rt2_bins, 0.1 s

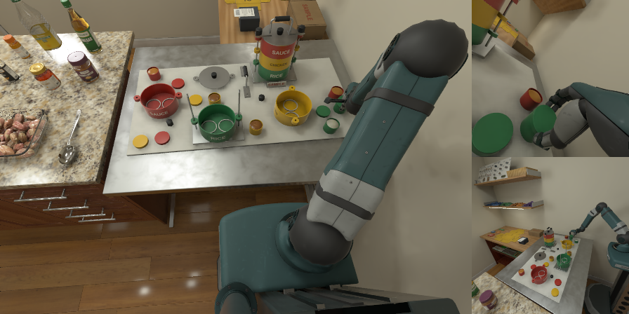R 592 -327 74, 24 -16 -96, 80 -52 29, 54, tips 15 12 124, 24 80 125, 6 81 125. Base. Head -4 62. Camera 5 168 764, 46 -3 -89, -7 -100 0

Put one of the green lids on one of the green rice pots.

0 130 127 128 128 128 128 152 128 128 128 128 128 128 128 128 128 128 128 128 128 128
